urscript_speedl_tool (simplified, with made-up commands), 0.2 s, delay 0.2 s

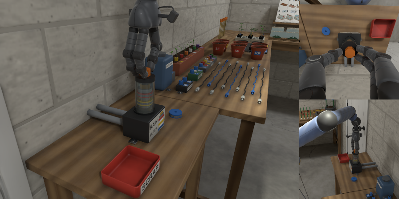R -9 186 614, -1 100 0, -50 0 -87, 37, tips 0 -31 177, 15 29 178, -15 29 178. Camera 398, 1 42 91, 100 -2 0

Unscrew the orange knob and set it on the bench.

speedl(in_tool([0.006, 0.003, 0.000, -0.03, 0.00, 1.81]), a=5)
rq_move(192)
set_thumb([0.000, 0.000, 0.000])
set_index([0.000, 0.000, 0.000])
set_middle([0.000, 0.000, 0.000])
